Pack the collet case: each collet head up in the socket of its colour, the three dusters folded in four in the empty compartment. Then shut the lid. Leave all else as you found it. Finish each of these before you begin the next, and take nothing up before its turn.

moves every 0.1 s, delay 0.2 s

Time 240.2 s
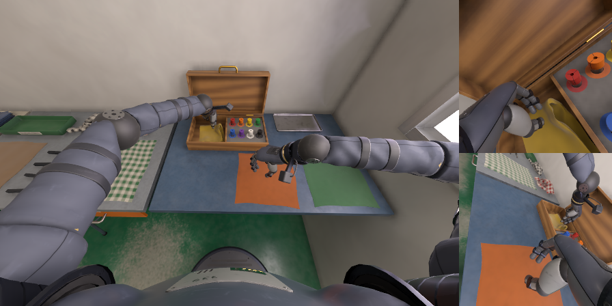C551 R530623327500600500422500563032t515523624i524570626m506570625r490540566l479539559e624558286 L480637406500600500499500400013t515467625i524439625m506439625r490460566l479461559e435565318 E500552

L510510503
L511507503
L511505503
L511503502
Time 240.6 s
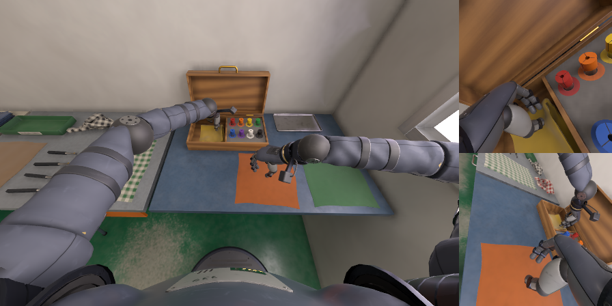C551 R530623326500600500422500563032t515523624i524570626m506570625r490540566l479539559e624558286 L484641408500600500499500400014t515468625i524439625m506439625r490460566l479461559e442569318 E500552

L509501502
L506501502
L503501501
L501501500
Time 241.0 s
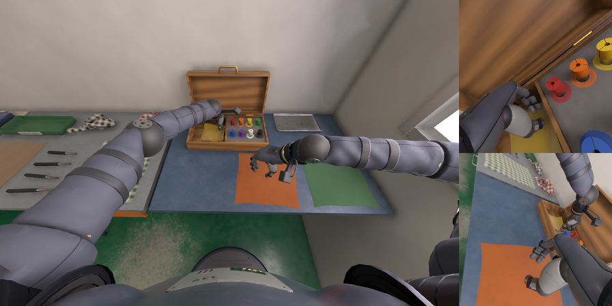C551 R530623327500600500422500563032t515523624i524570626m506570625r490540566l479539559e624558286 L488642409500600500499500400013t515468625i524439625m506439625r490460566l479461559e448571318 E500552

Lt501500500
hold
Lt501504500i500496500m500496500
L500498500t501510500i500489500m500489500
L500494500t501512499i500488500m500488500
L499489500t501511499i500492500m500493500
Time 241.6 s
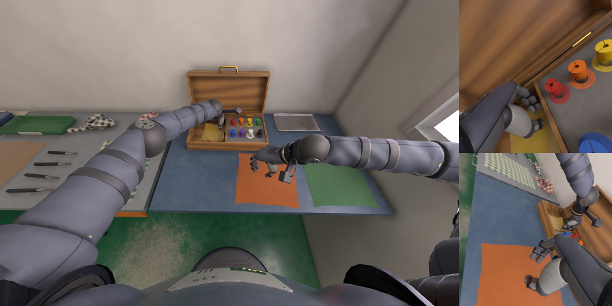C551 R530623327500600500422500563032t515523624i524570626m506570625r490540566l479539559e624558286 L488642409500600500499500400016t515469624i524438625m506437625r490460566l479461559e448571318 E500552

L498484500t500503500i500499500m501494500
L496482498t499498500m500499500e488483504
L495481496t499503501i500495500m500495500e484482503
L492480494t499511500i500488500m500489500
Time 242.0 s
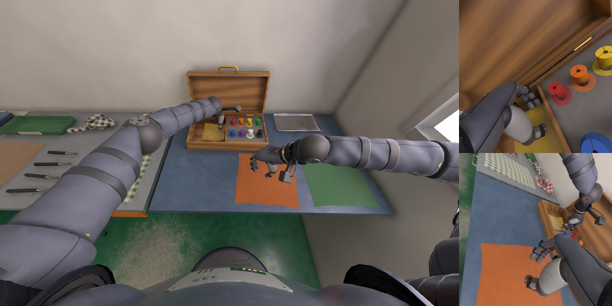C551 R530623327500600500422500563032t515523624i524570626m506570625r490540566l479539559e624558286 L488638409500600500499500400037t516480624i524428625m506428625r490460566l479461559e446568318 E500552

L490482492t500511500m500490500
L488484491
L487485490
L487486490
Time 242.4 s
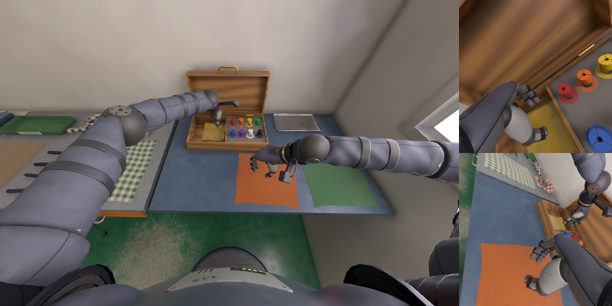C551 R530623327500600500422500563032t515523624i524570626m506570625r490540566l479539559e624558286 L485630406500600501499501400053t515487624i524419625m506419625r490460566l479461559e437561319 E500552

L488487490
L490489491
L491491493
L493494495
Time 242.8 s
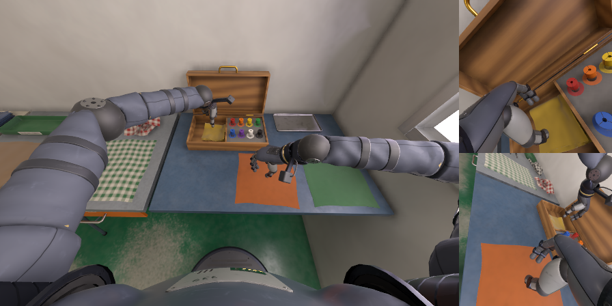C551 R530623327500600500422500563032t515523624i524570626m506570625r490540566l479539559e624558286 L479623402500600501499501400057t515489624i524417625m506417625r490460566l479461559e425555318 E500552

L495495497
hold
hold
hold
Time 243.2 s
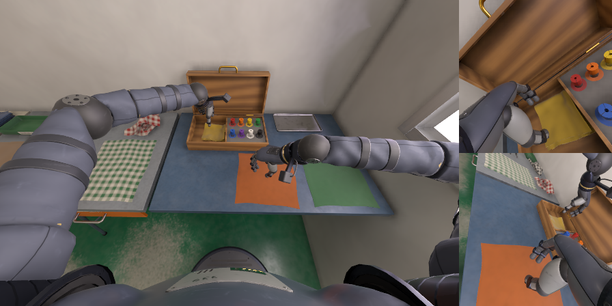C551 R530623327500600500422500563032t515523624i524570626m506570625r490540566l479539559e624558286 L476621400500600500499500400057t515489624i524417625m506417625r490460566l479461559e422554317 E500552

R499500500 L499500499
L498500499 B500500498
R498500500 L496500500 B500500495
R498500501500499500500 L496500500500499500500 B500500492
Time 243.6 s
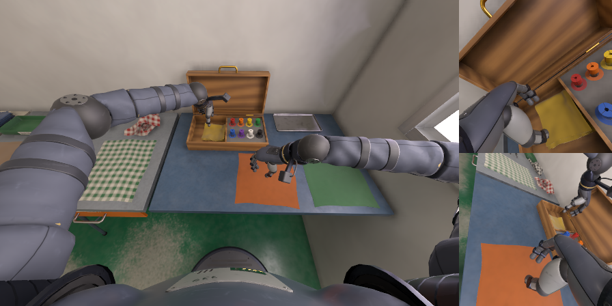C551 R530623327500600500422500563032t515523624i524570626m506570625r490540566l479539559e624558286 L476621400500600500499500400057t515489624i524417625m506417625r490460566l479461559e422554317 E500552

R497500501 L495500499 B500500490
R495500501500499500500 L492500498500499500500 B500500488
R493500501500498500500 L488499498500498500500 B500500485
R491499502500498500500 L486499498500498500500e491495498 B500500483
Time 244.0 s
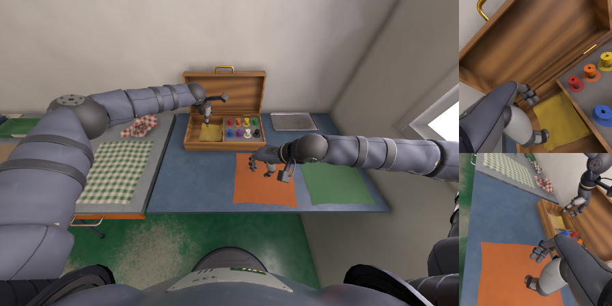C551 R528623327500600500421500562032t515523624i524570626m506570625r490540566l479539559e622558287 L473621399500600500500500400057t515489624i524417625m506417625r490460566l479461559e420553316 E500552

R490499503500498500500 L484500497500497500500 B500500482
R489500503500497500500 L481500496500497500500 B500500481
R487500502500496500500 L478500496500496500500 B500500479
R486500502500496500500 L476500495500496500500 B500500478
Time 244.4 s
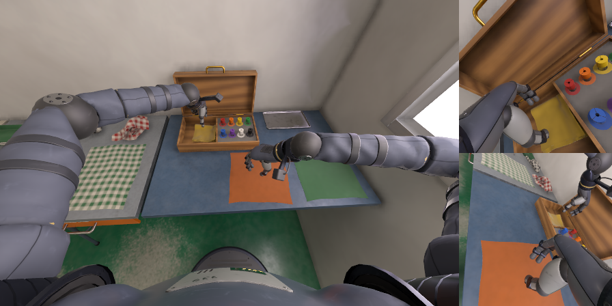C551 R524623328500600500419500559032t515523624i524570626m506570625r490540566l479539559e619558291 L466621398500600500504500400057t515489624i524417625m506417625r490460566l479461559e415552314 E500552

R485500503500496500500 L475500494499496500500 B500500478
R484500503500496500500 L474499494499496500500 B500500477
R483500503500496500500 L474499493500496500500e482496491 B500500476
R483500502500495500500 L473500493500496500500e482495490 B500500476
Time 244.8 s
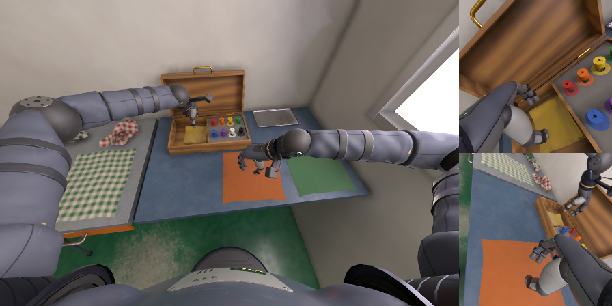C551 R518623329500600500416500554032t515523624i524570626m506570625r490540566l479539559e614559296 L455621396500600500510500401057t515489624i524417625m506417625r490460566l479461559e407552311 E500552

R483500501500495500500 L473500492500495500500 B500500477
R483500501500496500500 L472501491500495500500 B500500478
R483500502500496500500 L472500491500496500500 B500500479
R483500501500496501500 L474500490500496500500 B500500479
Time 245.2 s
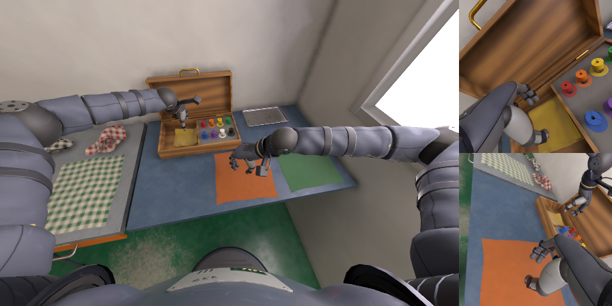C551 R510624330500600499412501548032t515523624i524570626m506570625r490540566l479539559e608560302 L443622392500600500517500402057t515489624i524417625m506417625r490460566l479461559e399551306 E500552

R483499501501496501500 L476500490500496500500 B500500480
R485499501501496500500 L477500491499496500500 B500500482
R486500500500496500500 L478500491499496500500e489496491 B500500484
R486500500500496500500 L479500491500496500500 B500500486
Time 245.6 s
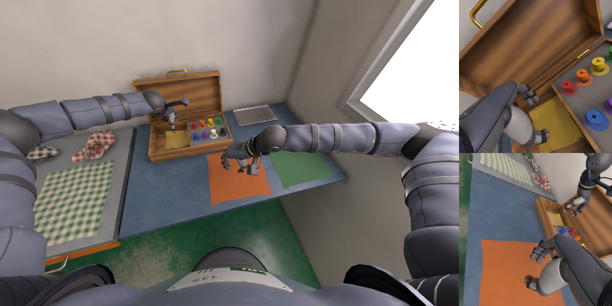C551 R503624331500600500409500542032t515523624i524570626m506570625r490540566l479539559e603560306 L433622388500600500523500403057t515489624i524417625m506417625r490460566l479461559e392551301 E500552

R487500500500497500500 L481499492500497500500 B500500488
R489499500500497500500e489496507 L483499492500497500500 B500500491
R491500499 L486500493 B500500493
R493500499500498500500 L489500495500498500500 B500500495
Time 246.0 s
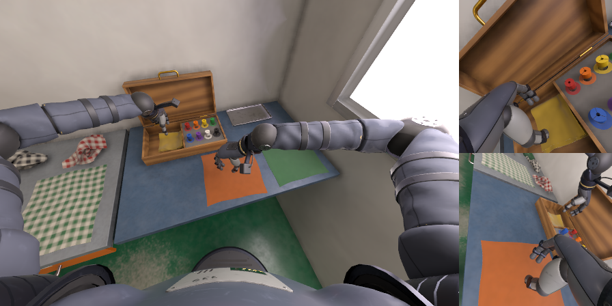C551 R497624331500600500407500537032t515523624i524570626m506570625r490540566l479539559e598560309 L424621384500600500528500404057t515489624i524417625m506417625r490460566l479461559e387550296 E500552

R494500499 L492500496
R496500500500499500500 L494500497500499501500
R497500500500499500500 L494500497
R497500500 L496500498500499500500
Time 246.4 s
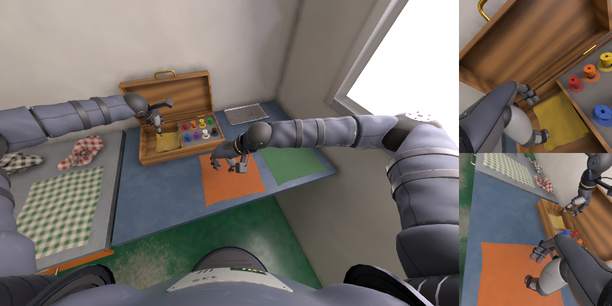C551 R495623330500600500406500535032t515523624i524570626m506570625r490540566l479539559e595559310 L420621383500600500530500405057t515489624i524417625m506417625r490460566l479461559e384550294 E500552

hold
hold
hold
R502500501500502500500t500494500i500506500m500506500 L504500497
R505501502500503500500t500487500i500513500m500513500 L508500493500501500500
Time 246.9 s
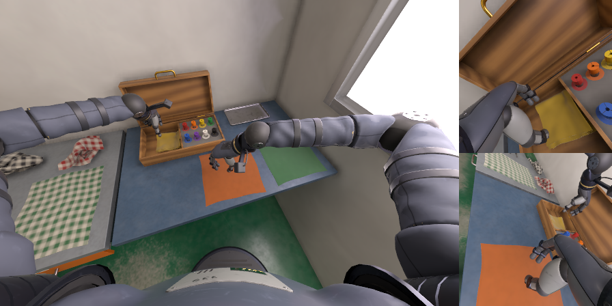C551 R494623330500600500406500535032t515523624i524570626m506570625r490540566l479539559e595559311 L419621382500600500531500405057t515489624i524417625m506417625r490460566l479461559e384550293 E500552

R508501504500505500500 L512500489
R510501505500507500500 L516500486500501500500
R512501506500508500500 L520500483500502500500
R514502507500509500500 L523500480500502500500
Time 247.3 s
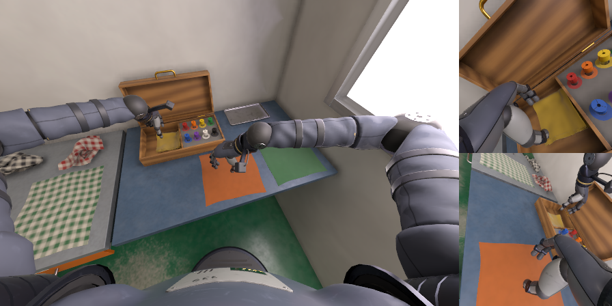C551 R497624332500600500408500540055t515512624i524582626m506582625r490540566l479539559e597560309 L423621379500600500530500405057t515489624i524417625m506417625r490460566l479461559e383550293 E500552

R516502509500511500500 L526501477500502500500
R517503510500513500500 L529501475500503500500e502498502
R519503510501514500500 L530500474499503500500e504496504
R520503510501514500500 L530500474499503500500
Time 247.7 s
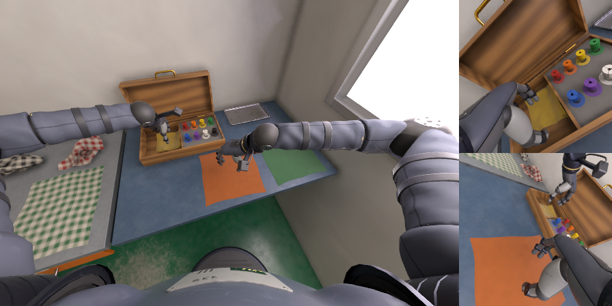C551 R503624335500600499416500554058t515510624i524583626m506583625r490540566l479539559e602561306 L434622370500600501527501404057t515489624i524417625m506417625r490460566l479461559e383550293 E500552

R519503510500514500500 L530501474499503500500
R517503510500514500500 L530501475500503500500
R515503509500514500500e506501495 L529503475500503500500
R514503508500513500500 L529506475499503500500
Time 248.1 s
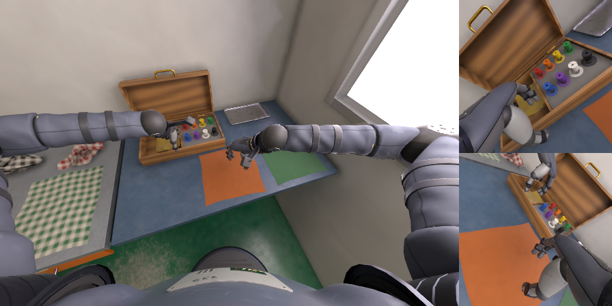C551 R511625340500600500429500570058t515510624i524583626m506583625r490540566l479539559e606563303 L447621358500600500523500403057t515489624i524417625m506417625r490460566l479461559e385550295 E500552

R517506509500513499500 L529510476499503500500
R520510511500514499500 L530513477500503500500
R519513511500514500500e503504496 L529514478500503500500e518509515
R516515510500514500500e503509495 L528516478500503500500e518509516
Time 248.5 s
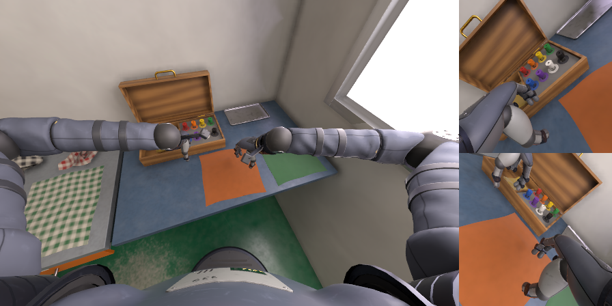C551 R518628344500600500445500583058t515510624i524583626m506583625r490540566l479539559e609565301 L460625348500600500518500402057t515489624i524417625m506417625r490460566l479461559e391554301 E500552

R512516508501511500500e501513496 L527518479500504500500
R509519505501508500500 L524521481499503500500
R506520503500505500500 L517523487499502499500
R503520502 L509525493
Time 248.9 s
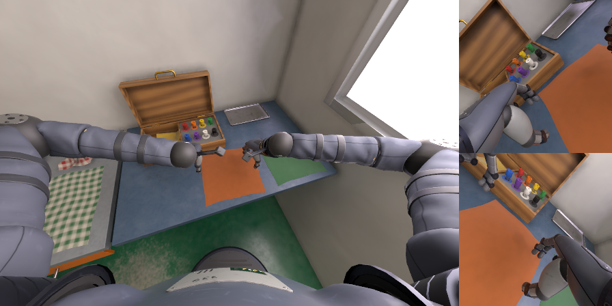C551 R524635348500600500461500592058t515510624i524583626m506583625r490540566l479539559e609570299 L472632339500600500513500401057t515489624i524417625m506417625r490460566l479461559e400559307 E500552

R501518500 L503523497500500500500
R499514499 L501519499e506509502
R500510500 L500513500
R501506500 L500508500
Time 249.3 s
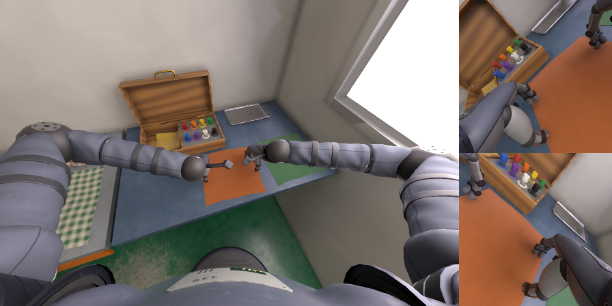C551 R526643348500600500464500593058t515510624i524583626m506583625r490540566l479539559e609574298 L476642336500600500512500401057t515489624i524417625m506417625r490460566l479461559e403565308 E500552

R500503500 L500504499
L500502499
hold
hold
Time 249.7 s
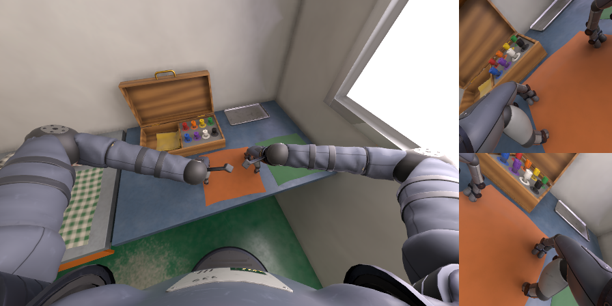C551 R526645349500600500464500593058t515510624i524583626m506583625r490540566l479539559e608575298 L476645336500600500513500401057t515489624i524417625m506417625r490460566l479461559e404566308 E500552

Rt500506500i500495499m500495500 Lt500494500i500505500m500504500
hold
Ri500495500 Li500505500m500504500
Rt500505500i500495500m500495500 Lt500496500i500505500m500504501
Lt500496500i500505500m500504501
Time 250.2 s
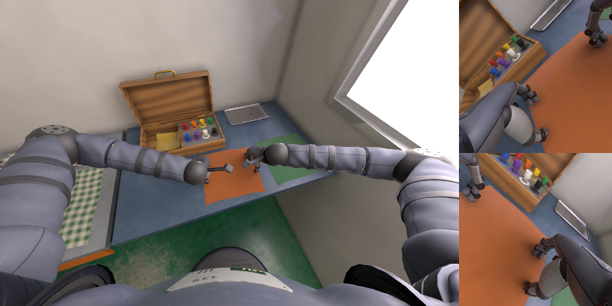C551 R526645349499600500464500593050t515514624i524578625m506579625r490540566l479539559e608575298 L476645336500600500513500401050t515485624i524420625m506420625r490460566l479461559e404566308 E500552

Rt500504500i500495500m500495500 Li500505500m500504500
Rt500504500i500496500m500496500 Lt500497500i500505500m500505500
Rt500504500i500496500m500496500 Lt500496500i500505500m500505500
Rt500504500i500496500m500496500 Li500505500
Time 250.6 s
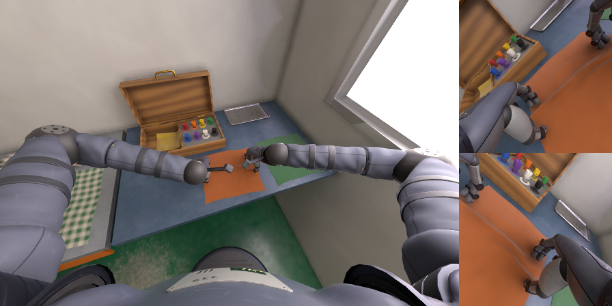C551 R526645349500600500464500593041t515518624i524573625m506574625r490540566l479539559e608575298 L476645336500600500512500401041t515482624i524426625m506425625r490460566l479461559e404566308 E500552

Rt500504500i500496500m500496500 Lt500496500i500505500m500504500
Rt500504500i500496500m500496500 Lt500496500i500505500m500504500
Rt500505500i500496500m500496500 Lt500496500i500505500m500504500
Rt500505500i500496500m500496500 Lt500496500i500505500m500504500
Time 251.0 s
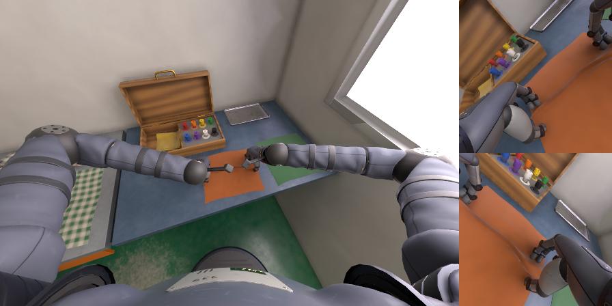C551 R526645349500600500464500593033t515521624i524568625m506569625r490540566l479539559e608575299 L476645336500600500512500401032t515478624i524432625m506430625r490460566l479461559e404566308 E500552

Rt500505500i500496500m500496500 Lt500496500i500505500m500504500
Rt500505500i500496500m500496500 Lt500496500i500505500m500504500
Rt500505500i500496500m500496500 Lt500496500i500505500m500504500
Rt500505500i500495500m500496500 Lt500495500i500505500m500504501
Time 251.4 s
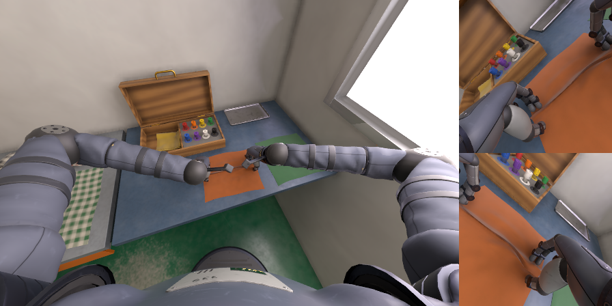C551 R526645349500600500464500593024t515525624i524563625m506564625r490540566l479539559e608575299 L476645336500600500512500401023t515474624i524437625m506435625r490460566l479461559e404566308 E500552

Rt500505500i500495500m500496500 Lt500495500i500505500m500504501
Rt500505500i500495500m500496500 Lt500495500i500506500m500504500
Rt500505500i500495500m500496500 Lt500495500i500506500m500505500
Rt500506500i499495500m500496500 Lt500494500i500506500m500505500
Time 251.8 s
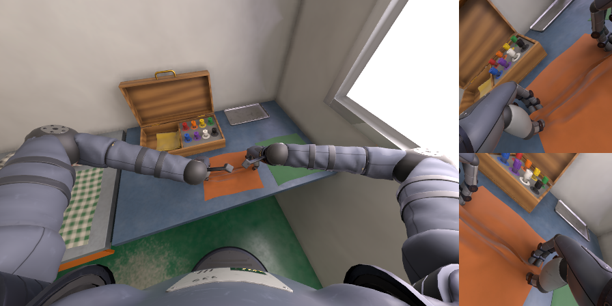C551 R526645349500600500464500593013t515530625i524558625m506559625r490540566l479539559e608575299 L476645336500600500513500401013t515470625i524443626m506440625r490460566l479461559e404566308 E500552

Rt500506500i499494500m500496500 Lt500494500i500506500m500505500
Rt500506500i500494500m500495500 Lt500494500i499506499m500505500
Rt500507499i500493499m500495500 Lt500493500i499506499m500505500
Rt500503499i499493498m500495500 Lt500492499m500506499
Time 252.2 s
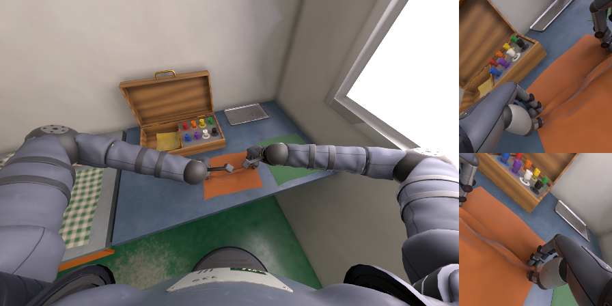C551 R526645349499600500464500593006t515534625i524554626m506556625r490540566l479539559e608575299 L476645336500600500513500401004t515466625i524448626m507445626r490460566l479461559e404566308 E500552

Rm500494500 Lt500497499m500507499
Ri498496499m500494499 Lt501486496i499504498m499505497
Rt502514497i498494498m500496498 Lt503471489i496511495m498512493r500500497l500500498
Rt503529490i496487495m499491494r500500498l500501498 Lt505458480i494516492m497517489
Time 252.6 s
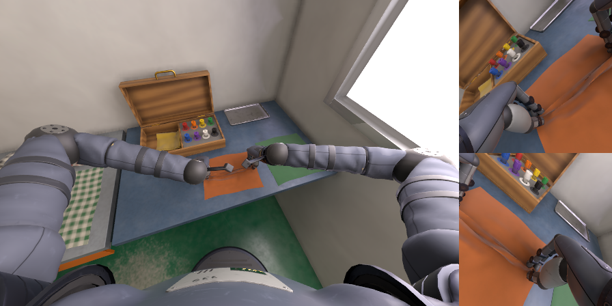C551 R525645349499600500464500593004t514532625i524550626m507550626r490540566l479539559e608575299 L476645336500600500513500401001t515466626i524452625m507448626r490460566l479461559e404566308 E500552

Rt506541481i493480491m498485489r500500497l501500497 Lt506455476i494518491m498518489r500500497l500500497
R501503500t506543477i492478489m497482488 Lr500500497
Rm497481488r500500497l501501497 Li493519490r500500497l501499498
Rt507540478r500500497l501500497 Lr500500497l501499498
